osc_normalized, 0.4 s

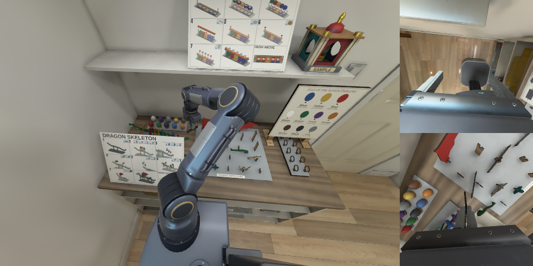R 60 -618 184, 1 1 -100, -66 75 0, 3. L 409 176 323, 0 0 -100, 0 -100 0, 110. Base. Head -86 49. Camera -24 -79 761, 5 -65 -76, -100 -7 0

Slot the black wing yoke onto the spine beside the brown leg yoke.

[0.567, -0.034, 0.074, 0.001, -0.009, 0.305, 1.00, 0.000, 0.000, 0.000, 0.000, 0.000, 0.000, -1.00, 0.000, 0.000, 0.000, 0.000, 0.000]
